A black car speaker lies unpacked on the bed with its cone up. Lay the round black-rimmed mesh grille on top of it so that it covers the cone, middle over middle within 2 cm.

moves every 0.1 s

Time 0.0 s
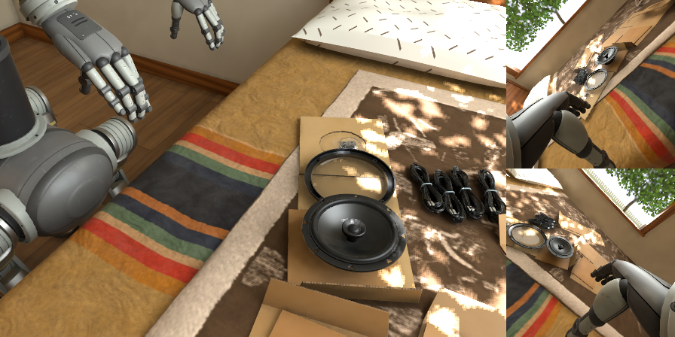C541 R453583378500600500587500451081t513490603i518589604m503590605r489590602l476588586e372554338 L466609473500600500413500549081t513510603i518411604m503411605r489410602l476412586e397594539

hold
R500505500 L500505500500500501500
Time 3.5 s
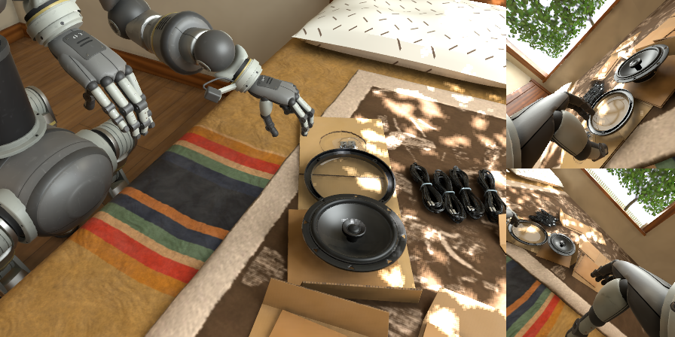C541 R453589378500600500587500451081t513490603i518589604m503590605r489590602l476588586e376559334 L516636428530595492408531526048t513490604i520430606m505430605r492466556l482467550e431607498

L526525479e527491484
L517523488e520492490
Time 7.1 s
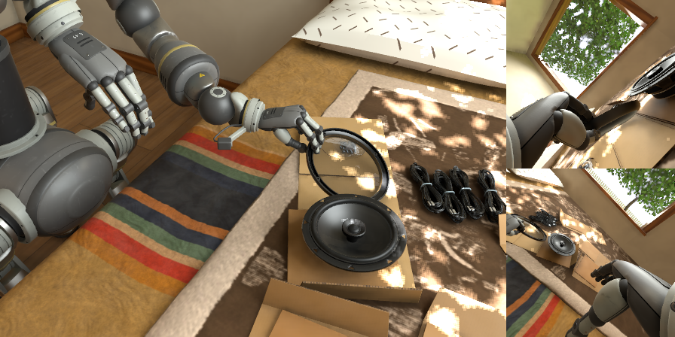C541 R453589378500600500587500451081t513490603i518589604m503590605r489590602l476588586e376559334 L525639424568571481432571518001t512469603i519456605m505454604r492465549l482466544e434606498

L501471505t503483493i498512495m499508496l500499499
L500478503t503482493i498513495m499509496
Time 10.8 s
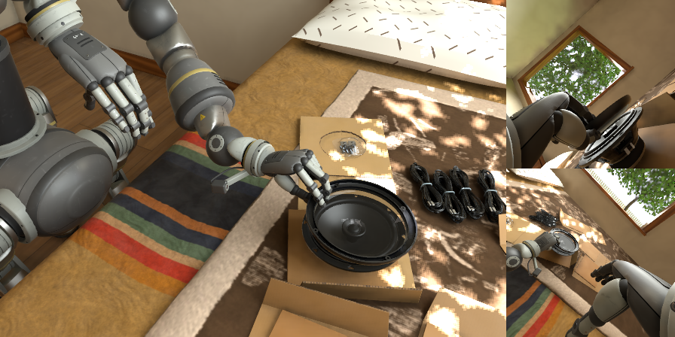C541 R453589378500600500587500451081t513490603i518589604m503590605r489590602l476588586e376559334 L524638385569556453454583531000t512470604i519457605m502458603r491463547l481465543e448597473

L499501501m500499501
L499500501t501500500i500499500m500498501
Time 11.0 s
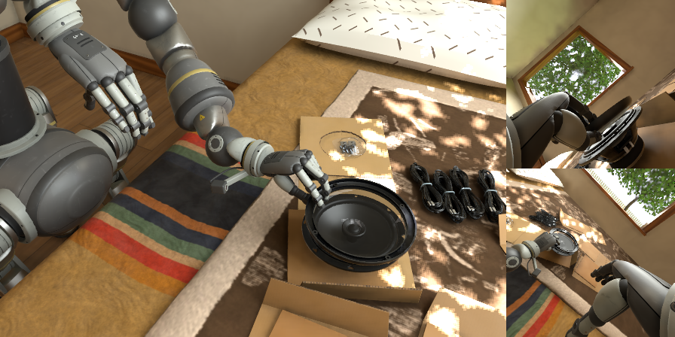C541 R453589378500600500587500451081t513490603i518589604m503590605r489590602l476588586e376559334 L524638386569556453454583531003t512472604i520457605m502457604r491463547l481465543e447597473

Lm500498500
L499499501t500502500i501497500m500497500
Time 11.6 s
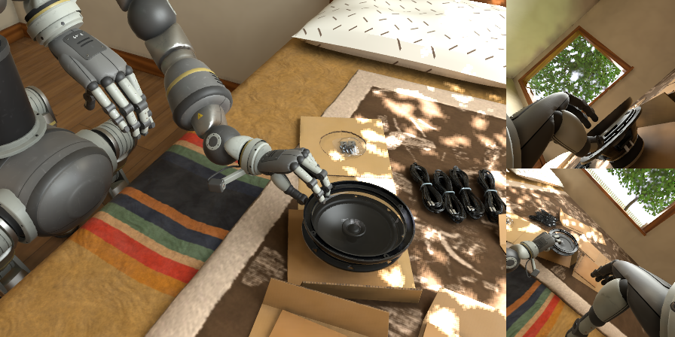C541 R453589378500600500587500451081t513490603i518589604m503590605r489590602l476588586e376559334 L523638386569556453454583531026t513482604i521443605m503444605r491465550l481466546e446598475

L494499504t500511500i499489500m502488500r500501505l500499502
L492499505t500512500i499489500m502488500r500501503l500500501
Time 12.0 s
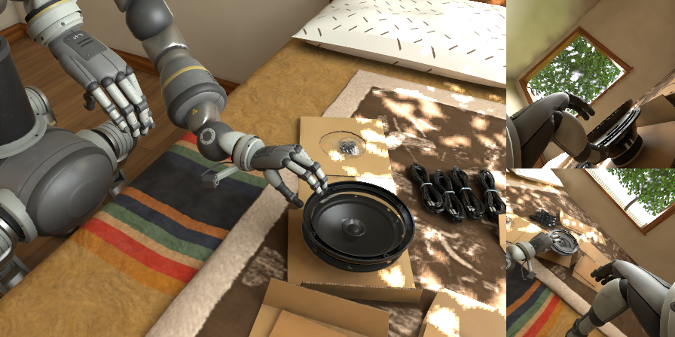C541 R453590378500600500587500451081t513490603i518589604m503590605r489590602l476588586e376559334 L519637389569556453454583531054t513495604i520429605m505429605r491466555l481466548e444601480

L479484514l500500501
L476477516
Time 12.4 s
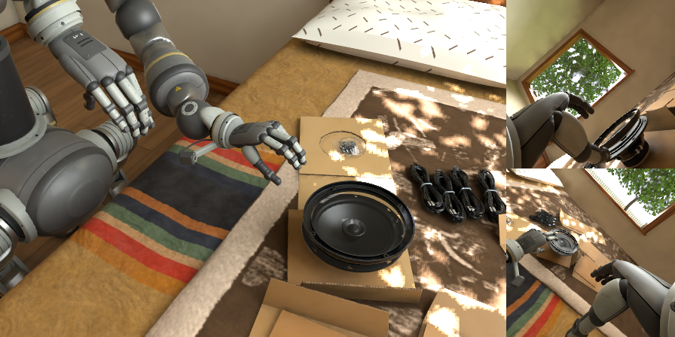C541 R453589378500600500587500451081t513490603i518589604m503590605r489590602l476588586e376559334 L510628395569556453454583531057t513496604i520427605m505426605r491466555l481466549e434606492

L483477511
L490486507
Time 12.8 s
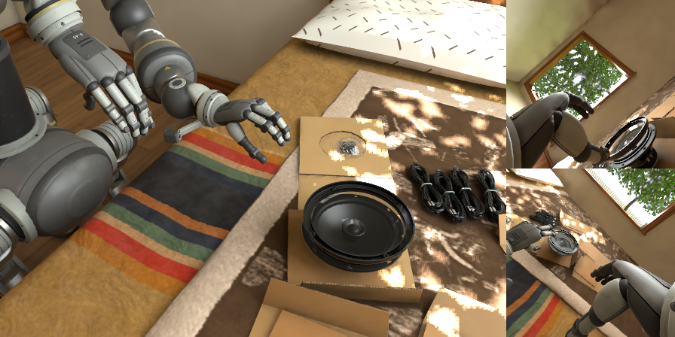C541 R453590378500600500587500451081t513490603i518589604m503590605r489590602l476588586e376559334 L504621399569556453454583531057t513496604i520427605m505426605r491466556l482467550e430607498

L500500500
hold
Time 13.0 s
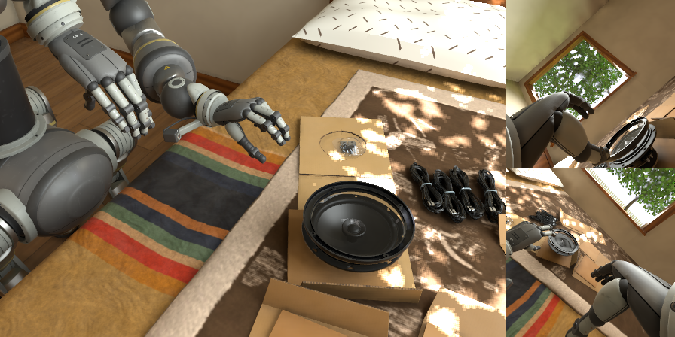C541 R453589378500600500587500451081t513490603i518589604m503590605r489590602l476588586e376559334 L504621399569556453454583531057t513496604i520427605m505426605r491466556l482467550e430607498

hold
hold
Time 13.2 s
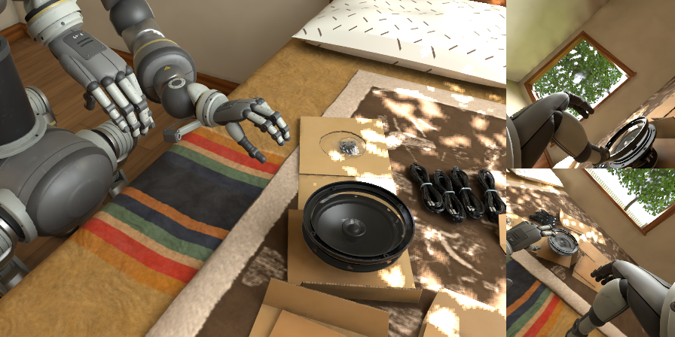C541 R453589378500600500587500451081t513490603i518589604m503590605r489590602l476588586e376559334 L504621399569556453454583531057t513496604i520427605m505426605r491466556l482467550e430607498

hold
hold
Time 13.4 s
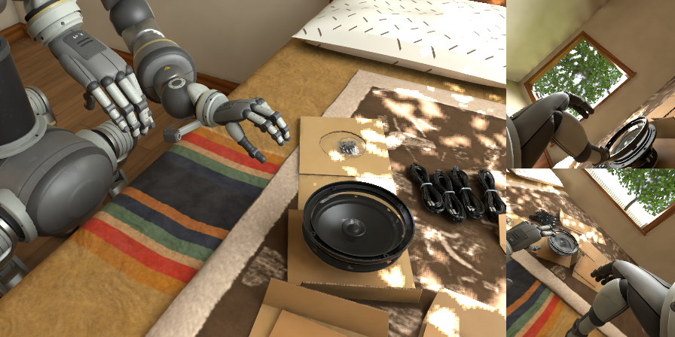C541 R453589378500600500587500451081t513490603i518589604m503590605r489590602l476588586e376559334 L504621399569556453454583531057t513496604i520427605m505426605r491466556l482467550e430607498

hold
hold
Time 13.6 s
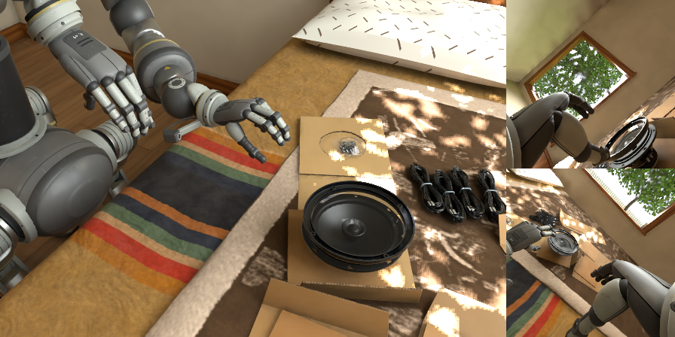C541 R453589378500600500587500451081t513490603i518589604m503590605r489590602l476588586e376559334 L504621399569556453454583531057t513496604i520427605m505426605r491466556l482467550e430607498

hold
hold
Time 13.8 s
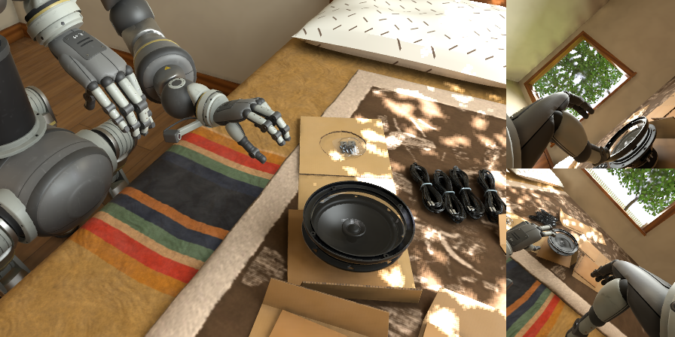C541 R453589378500600500587500451081t513490603i518589604m503590605r489590602l476588586e376559334 L504621399569556453454583531057t513496604i520427605m505426605r491466556l482467550e430607498

done
